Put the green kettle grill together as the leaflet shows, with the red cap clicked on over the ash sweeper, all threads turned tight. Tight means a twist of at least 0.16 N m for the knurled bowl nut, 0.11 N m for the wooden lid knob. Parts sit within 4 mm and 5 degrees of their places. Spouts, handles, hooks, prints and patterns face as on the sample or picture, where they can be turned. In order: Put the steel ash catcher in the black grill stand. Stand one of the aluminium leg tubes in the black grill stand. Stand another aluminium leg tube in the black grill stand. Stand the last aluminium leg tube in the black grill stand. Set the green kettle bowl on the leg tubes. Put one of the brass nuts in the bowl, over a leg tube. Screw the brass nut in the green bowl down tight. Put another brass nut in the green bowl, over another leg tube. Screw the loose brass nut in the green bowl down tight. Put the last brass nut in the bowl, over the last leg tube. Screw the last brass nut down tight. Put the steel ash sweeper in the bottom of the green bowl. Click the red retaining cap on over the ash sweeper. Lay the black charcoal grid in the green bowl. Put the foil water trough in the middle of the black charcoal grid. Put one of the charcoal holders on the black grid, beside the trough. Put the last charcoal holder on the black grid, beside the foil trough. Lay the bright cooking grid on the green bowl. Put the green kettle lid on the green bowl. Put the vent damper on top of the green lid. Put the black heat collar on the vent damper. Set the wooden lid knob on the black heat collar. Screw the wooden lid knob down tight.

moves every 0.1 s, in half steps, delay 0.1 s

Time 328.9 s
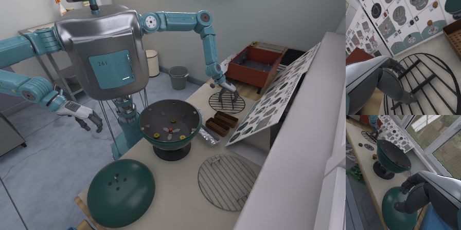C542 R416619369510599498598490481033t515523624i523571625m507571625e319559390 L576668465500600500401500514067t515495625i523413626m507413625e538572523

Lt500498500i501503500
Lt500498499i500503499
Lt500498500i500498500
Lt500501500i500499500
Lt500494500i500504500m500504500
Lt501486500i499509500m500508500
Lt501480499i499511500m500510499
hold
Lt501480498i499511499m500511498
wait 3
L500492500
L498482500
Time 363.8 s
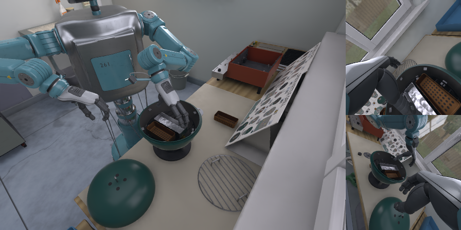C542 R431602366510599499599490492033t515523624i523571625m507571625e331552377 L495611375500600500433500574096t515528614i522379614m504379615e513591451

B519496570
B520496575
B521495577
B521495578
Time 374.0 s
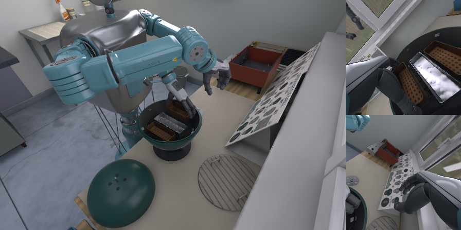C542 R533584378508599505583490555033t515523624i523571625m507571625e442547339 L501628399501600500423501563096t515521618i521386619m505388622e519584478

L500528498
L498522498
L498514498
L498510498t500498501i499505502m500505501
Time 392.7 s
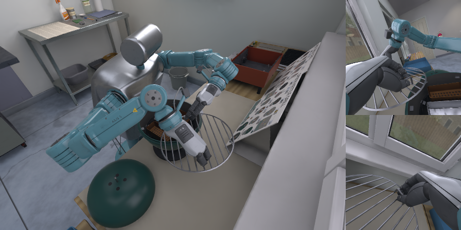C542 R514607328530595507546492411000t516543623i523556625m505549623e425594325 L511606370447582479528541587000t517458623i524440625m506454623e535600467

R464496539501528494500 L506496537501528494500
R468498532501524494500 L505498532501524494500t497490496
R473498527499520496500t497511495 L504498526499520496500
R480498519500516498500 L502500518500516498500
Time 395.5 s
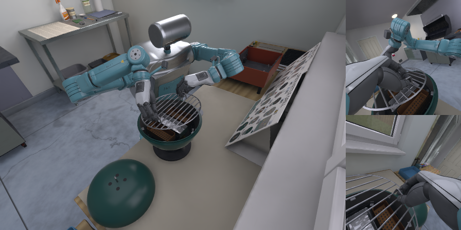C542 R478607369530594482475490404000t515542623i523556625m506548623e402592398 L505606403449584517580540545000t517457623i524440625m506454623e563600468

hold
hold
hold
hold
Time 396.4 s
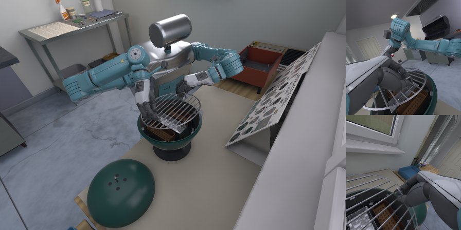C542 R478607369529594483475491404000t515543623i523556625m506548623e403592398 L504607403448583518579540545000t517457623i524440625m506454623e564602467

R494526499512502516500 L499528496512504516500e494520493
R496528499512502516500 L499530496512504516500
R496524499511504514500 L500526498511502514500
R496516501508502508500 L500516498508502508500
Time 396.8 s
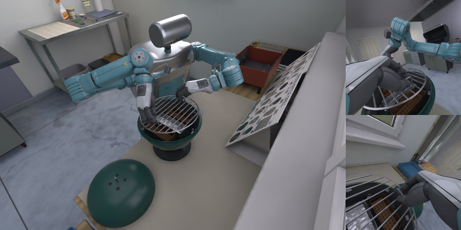C542 R477612369520597489474495404000t515543623i524556625m506548623e405591397 L504612402441577524577544547000t517457623i524440625m506454623e563605466

R498508500503500505500 L500508500
L500502500500500502500
hold
hold
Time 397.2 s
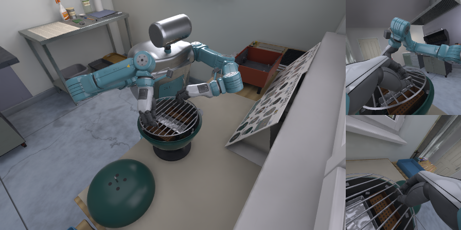C542 R476615370516598493473497404000t515543623i524556625m506548623e406591397 L504614402438573527575546548000t517457623i524440625m506454623e562608466

hold
hold
R500500500 L500502502
R500504500502500502500 L502506502500500502500
R502510502503500503500 L504512501503500503500
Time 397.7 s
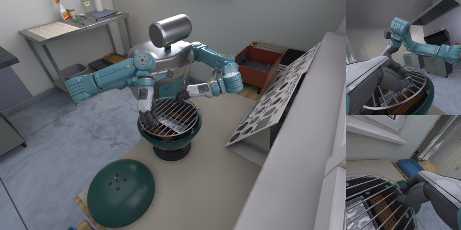C542 R476615369516599493473497404000t515543623i524556625m506548623e406591397 L503614402438573527575546548000t517457623i524440625m506454623e563609466

R505516503503500503500 L505518503503502503500
R502522502501500504500 L505524503503502503500
R502526502 L504526501
R500526502 L502524502
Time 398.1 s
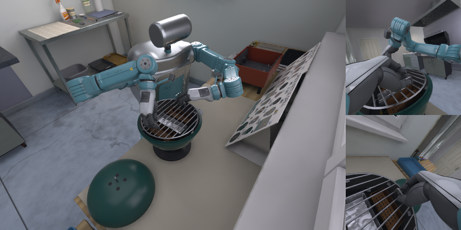C542 R477620370513599494472498404000t515543623i524556625m506548623e407592396 L504619402436571529574547549000t517457623i524440625m506454623e564613466

R500522500502500500500 L500522502
R500514500t496511496 L500514502
R500506500 L500508500
R500502500
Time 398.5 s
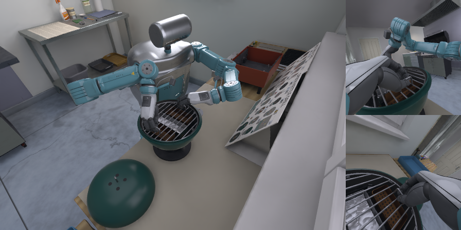C542 R477623370513599495472499404000t515543623i524556625m506548623e407594395 L504623402436571529574547549000t517457623i524440625m506454623e565615466

Ri499495498
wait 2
Rt498506498i500498499m500498499 Lt499494498i499504499m500501499
Rt500499500i500500501m500499500 Lt500501500i500501500m500501500
Ri500501500m500501500 Li500499500m500499500
Rt499499500i500501500m500502500 Lt500501500i500498500m500498500
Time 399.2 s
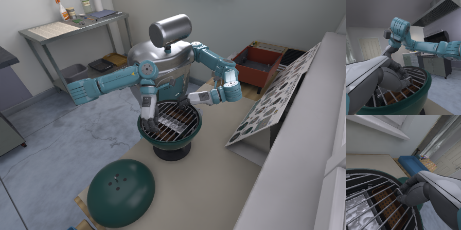C542 R477623370513599495472499404000t516542624i524557625m506549623e407594395 L504623402436571529574547549000t518459624i524439626m507454623e564615466

Rt499499500i500502500m500503500 Lt499501500i500497500m500497500
Rt499498500i500503500m500503500 Lt499502500i500497500m500496500
Rt499489500i500510500m500512501 L500500500t499509500i500492500m501485502
Rt499484500i500513500m500516502 Lt498514500i500490500m501477502
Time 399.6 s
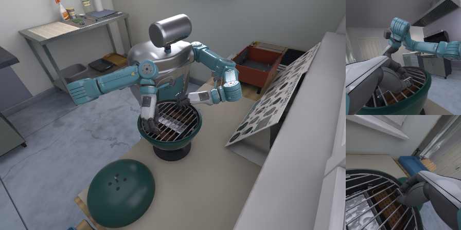C542 R477623370513599495472499404001t516540624i524559625m506552623e407594395 L504623402436571529574547548002t517461624i524436626m506451623e564615466

Rt500487500i500509500m500515501 Li500493500m500482502
Ri500503500m500508501 Lt499508501i500498500m499491501
Ri500499500m500504500 Lt499505501i500502500
Lt499505501i500503500
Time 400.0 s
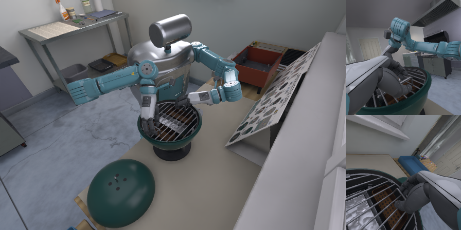C542 R477623370513599495472499404028t515525624i524569625m506568625e407594395 L504623402436571529574547548027t516472624i524429626m506431625e564615466

Lt499505501
Lt499505501
Lt499506501
hold
Lt499506501
R500498500
R500492500 L500496502t498506501
R498482498 L500488502t498506500
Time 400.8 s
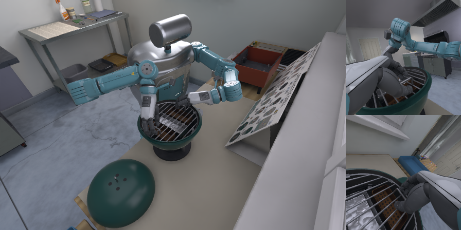C542 R477623370513599495472499404029t515525624i524569625m506569625e407594395 L504622402436571529574547548029t515474624i524431626m506431625e564615466

R493468495 L508472506500496498500t499505500
R487458487500498502500 L518460516499492496500t501499500
R470460468501496504500e486494509 L539460534495484489500t501496500
R454474451501492506500e470506513 L559470550494476483500
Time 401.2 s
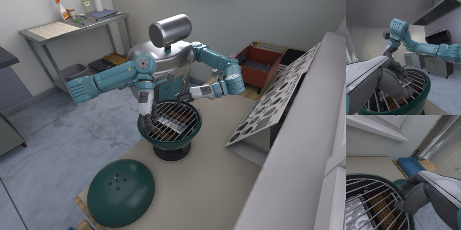C542 R475616368512599495474499404029t515525624i524569625m506569625e407592396 L507616405437573526573545551033t514479625i524431626m506431625e568612468

R441498438502490508500 L574484563493468477500
R435520431502490508500 L582496572492462473500
R437534430501492506500 L583502577493460469500
R440538436501492506500 L582508580494462466500
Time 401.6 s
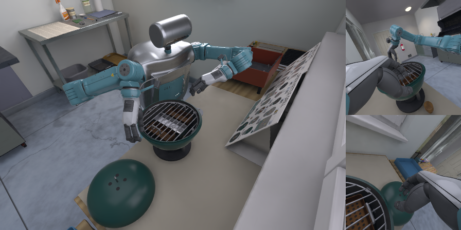C542 R461618353507600498481499402029t515525624i524569625m506569625e398599399 L526614419449586504564535568030t515476625i524431626m506431625e594604494

R448536444501494506500 L581508576496462466500
R459530454501496504500 L582510574498462466500e534454622
R471522470498496502500 L580510572501464467500e521454612
R481514482 L578510571503468469500e511468600
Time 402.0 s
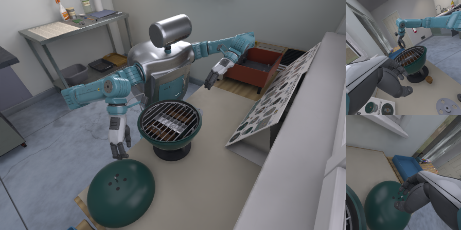C542 R452624343504600499485500401029t515525624i524569625m506569625e393604400 L544617434472596491550523584030t515476625i524431626m506431625e603595519

R491506490 L574510565504472472500e506482589
L571508560504476474500
R500500500 L561508552504482481500
L551508542503486485500
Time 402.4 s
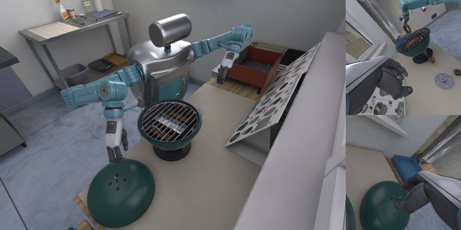C542 R450625342504600499485499401029t515525624i524569625m506569625e392604401 L559619447491599489537513592030t515476625i524431626m506431625e604594536

L535506529504490489500
L521502520
L510500508502498498500
hold
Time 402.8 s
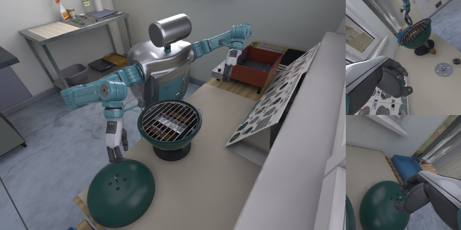C542 R450625342504600499485499401029t515525624i524569625m506569625e392604401 L565619451496599490533510594030t515476625i524431626m506431625e604595541

L500500500
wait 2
L500502500
R500502500
Le497490503
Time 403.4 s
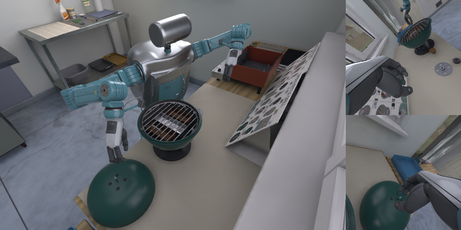C542 R450625342504600499485499401029t515525624i524569625m506569625e392604401 L565620451497599491533510594030t515476625i524431626m506431625e604595541

hold
R500500500e499486504 L500500500e497488505
Re497482505 Le498490502
hold
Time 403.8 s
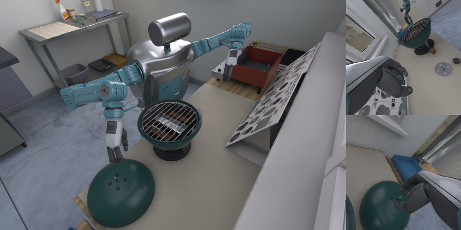C542 R450625342504600499485499401029t515525624i524569625m506569625e392603401 L565620451496600491533510594030t515476625i524431626m506431625e603593542

Re495480505 Le497484505
Re495476507 Le495480507
R500500500500500500500e495470507 Le494476508
Re495472507 Le495480505
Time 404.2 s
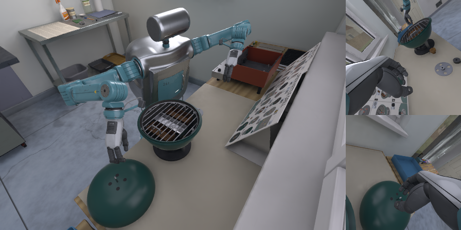C542 R451625342504600499485499401029t515525624i524569625m506569625e391598402 L565619451496599491533510594030t515476625i524431626m506431625e602590543

Re495470507 L502502498e495476505
R500502500e495468507 Le493474506
Re495466507 Le493472506
Re497464507 Le493472506
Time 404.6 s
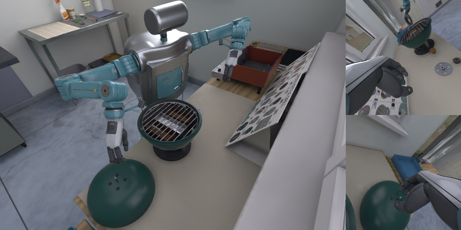C542 R450625342504600499485500401029t515525624i524569625m506569625e390590404 L565620451497600491533510594030t515476625i524431626m506431625e601583545

Re497462507 Le493470506
Re499462506 Le493470506
Re499466504 Le495474503
Re501468504 Le495476503
